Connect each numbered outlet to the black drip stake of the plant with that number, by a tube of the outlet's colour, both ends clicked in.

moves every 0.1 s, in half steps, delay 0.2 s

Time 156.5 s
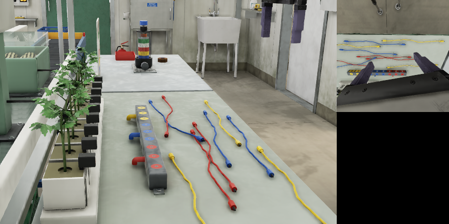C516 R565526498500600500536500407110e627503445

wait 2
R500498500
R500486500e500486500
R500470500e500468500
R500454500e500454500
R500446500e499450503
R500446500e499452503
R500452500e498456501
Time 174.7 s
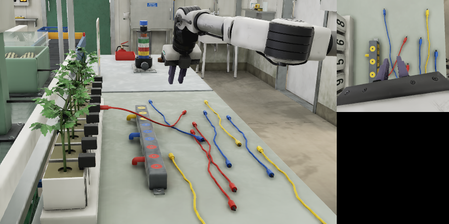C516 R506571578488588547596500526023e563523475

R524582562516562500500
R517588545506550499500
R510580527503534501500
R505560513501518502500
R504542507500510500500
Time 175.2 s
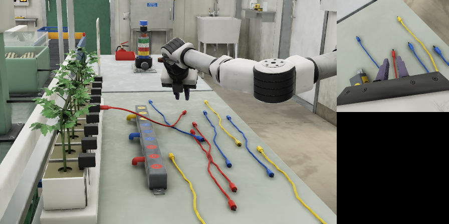C516 R512589593516577562597499475023e560547484

R499524503
R498512501500502500500
hold
hold
hold
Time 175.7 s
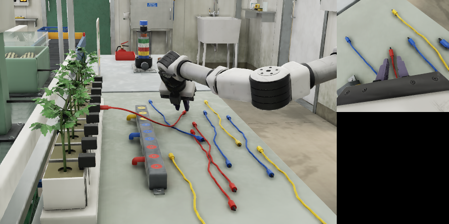C516 R513598594520577561595500468023e559552489

R500500500
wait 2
R501500502
R500500504
R500502509
R501502511
R501502511498498501500
R501504511
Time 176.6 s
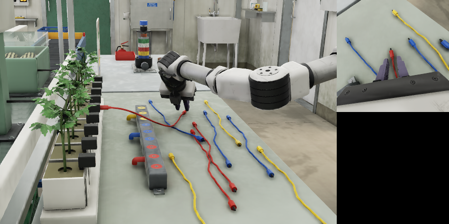C516 R513598596520577561595500468023e559552490

R501504511
R501504511500498500500
R501504511
R503506510
R503508510
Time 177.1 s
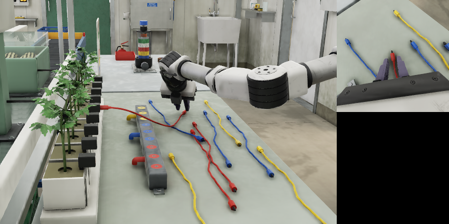C516 R513599598519577560595500470023e558552492

R502510508
R501510506
R500510504500498500500
R499510503
R499512503
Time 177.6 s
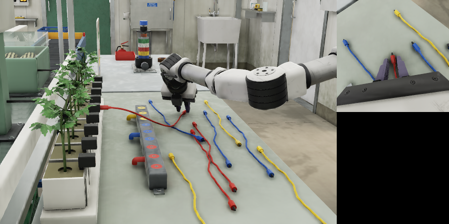C516 R514601600519577560596500471023e558553493

R499512503
R501512502
R500510500
R500500500
hold
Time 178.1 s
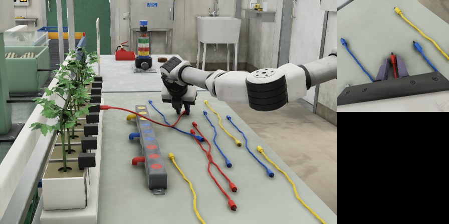C516 R514603601518577561596500471023e558554493

hold
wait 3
R500500500500500500478
hold
hold
hold
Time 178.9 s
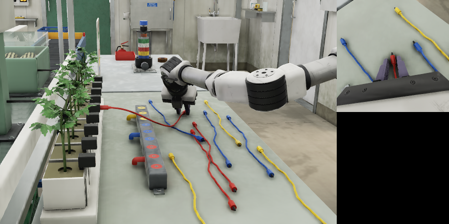C516 R514603601519577561596500471023e558554493

hold
hold
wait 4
R500480496494504501500
R500458491488506504500
R502434474479512507500
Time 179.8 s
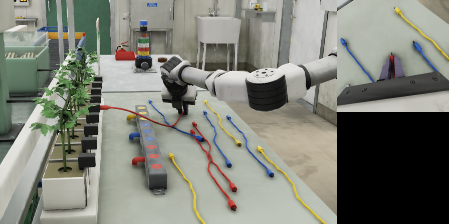C516 R514603601519577561596500471011e558554493

R505424454472516511500
R504426423466518513500
R505438395465518514500
R505450377465516514500
R504458373468514513500
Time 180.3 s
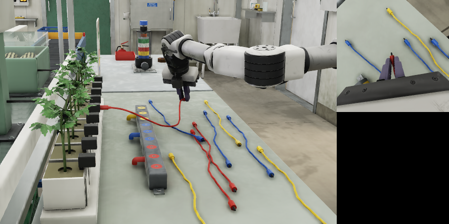C516 R514586588517591539591500459011e556533489

R502466372471514513500
R502470372472514515500
R499474371470516516500
R497476372470516516500
R493480372469516519500
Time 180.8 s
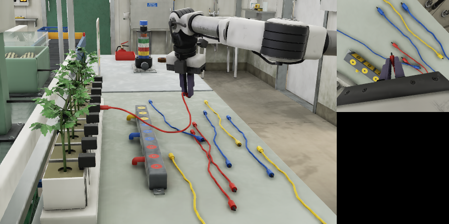C516 R515576555507599511585500448011e565518473

R489484374467520522500
R481488376463524529500
R473492378460528535500
R465494383458532541500
R453496391458536545500
